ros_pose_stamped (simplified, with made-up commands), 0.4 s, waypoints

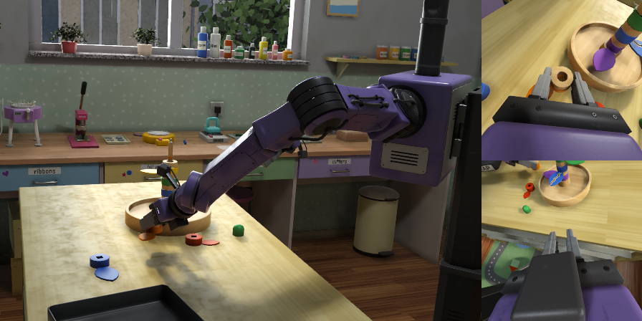R 489 11 141, 29 76 -58, 93 -36 0, 20. L 555 453 58, 77 -28 -57, -34 -94 0, 41. Camera -254 1569 543, 45 -86 -23, -88 -47 6
right_pose: {position: {x: 0.4891, y: 0.0110, z: 0.1414}, orientation: {x: -0.730, y: -0.504, z: -0.380, w: 0.260}}
right_gripper: {position: 0.0201}
left_pose: {position: {x: 0.5547, y: 0.4526, z: 0.0583}, orientation: {x: 0.874, y: -0.152, z: 0.454, w: 0.080}}
left_gripper: {position: 0.0406}

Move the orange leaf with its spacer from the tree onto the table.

right_pose: {position: {x: 0.4893, y: 0.0109, z: 0.1413}, orientation: {x: -0.730, y: -0.504, z: -0.380, w: 0.261}}
left_pose: {position: {x: 0.5496, y: 0.4605, z: 0.0220}, orientation: {x: 0.873, y: -0.157, z: 0.453, w: 0.083}}
left_gripper: {position: 0.0357}
